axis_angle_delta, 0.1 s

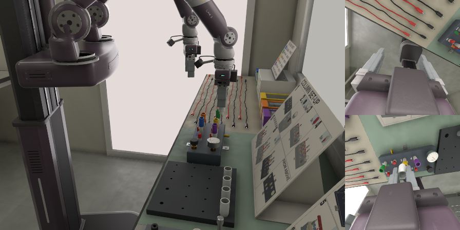R 521 -103 952, 1 -1 -100, -29 -96 1, 22. L 444 220 984, 0 0 -100, 0 -100 0, 94. Base. Camera 294 -1039 1297, 5 92 -38, 100 -6 -1

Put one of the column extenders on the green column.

right position: 0.4 5.6 0.4; rotation: 0.97 0.14 0.18 0.4; gripper: 1.8
left rotation: -0.65 -0.76 -0.03 0.1
base: 0.0 0.0 0.0
